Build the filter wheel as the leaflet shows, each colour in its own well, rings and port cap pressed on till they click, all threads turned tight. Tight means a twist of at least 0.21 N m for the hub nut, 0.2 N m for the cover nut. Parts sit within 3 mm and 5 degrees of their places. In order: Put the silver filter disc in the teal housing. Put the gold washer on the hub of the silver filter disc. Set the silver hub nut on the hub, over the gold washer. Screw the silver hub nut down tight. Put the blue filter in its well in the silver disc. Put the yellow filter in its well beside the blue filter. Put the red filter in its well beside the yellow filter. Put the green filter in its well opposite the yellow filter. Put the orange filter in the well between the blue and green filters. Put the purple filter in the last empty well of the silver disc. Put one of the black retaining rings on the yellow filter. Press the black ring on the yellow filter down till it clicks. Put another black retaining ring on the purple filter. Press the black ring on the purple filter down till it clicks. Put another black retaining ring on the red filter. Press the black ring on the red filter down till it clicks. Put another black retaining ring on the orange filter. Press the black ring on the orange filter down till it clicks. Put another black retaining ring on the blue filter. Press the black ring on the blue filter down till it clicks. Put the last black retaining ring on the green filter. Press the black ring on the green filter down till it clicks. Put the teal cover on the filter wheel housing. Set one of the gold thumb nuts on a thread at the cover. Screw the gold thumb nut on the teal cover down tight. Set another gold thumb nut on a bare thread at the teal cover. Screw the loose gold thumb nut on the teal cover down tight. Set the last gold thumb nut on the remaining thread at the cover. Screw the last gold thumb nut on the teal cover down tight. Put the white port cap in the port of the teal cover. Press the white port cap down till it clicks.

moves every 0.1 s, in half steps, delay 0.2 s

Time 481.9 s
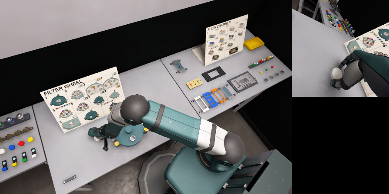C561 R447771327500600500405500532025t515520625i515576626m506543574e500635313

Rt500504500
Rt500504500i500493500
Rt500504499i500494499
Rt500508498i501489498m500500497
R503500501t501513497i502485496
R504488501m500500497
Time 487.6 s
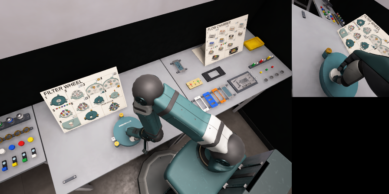C561 R500758324500600500412500547010t515529625i515564626m506544575e509620324

R500514500t501501500
R500518500500500500500
R502518499i500501500
Rt501502499i499501500
hold
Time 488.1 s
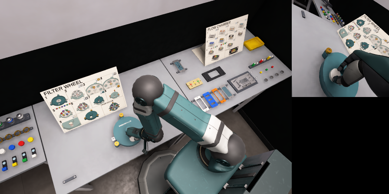C561 R500759324499600500412499547011t514528624i515563625m506544575e509621324

hold
R502518499i500501500
R502516499t501504500i500499500m500500499
R502504499t501494502i500509502
R500486500t501478502i499526502
R496462501t501464500i499536500
R493440505t500468498i500533497
R484426510t500478496
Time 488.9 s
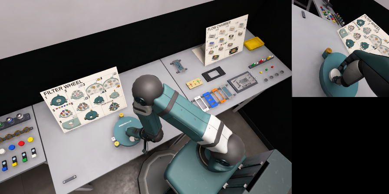C561 R500755324500600500412500547040t515510627i514587627m506544574e510616323

R475422513i501508498m500500501
R471432515t500495499
R473444514
R479462512
R484478508
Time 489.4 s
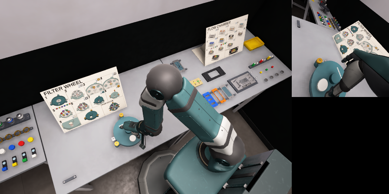C561 R495738327500600500412500547071t515488623i515605624m506544575e521596317

R491492505
hold
hold
R500500500
R497500499
R492498490500496500500
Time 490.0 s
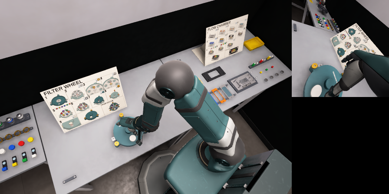C561 R492734329500600500412500547072t515488623i515605624m506544575e523593316

R484494478500492500500
R474488465500488500500
R468484454500484500500
R461476444500480500500
R457472439500480500500
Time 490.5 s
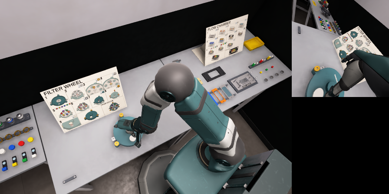C561 R487731322500600500408500539072t515488623i515605624m506544575e523591310

R460472442500482500500
R465476449498486501500
R473480461498490501500
R482486473500492500500
R490494484
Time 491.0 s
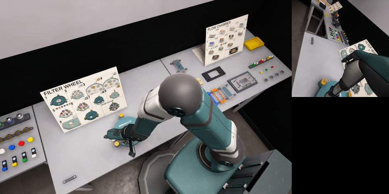C561 R477725308500600500403500525072t515488623i515605624m506544575e525586300

hold
R501500497
hold
hold
hold
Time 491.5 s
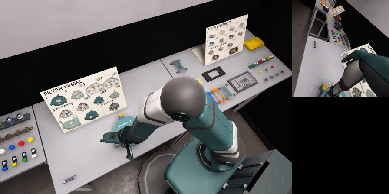C561 R476724306500600500403500523072t515488623i515605624m506544575e525585299

hold
hold
hold
hold
hold
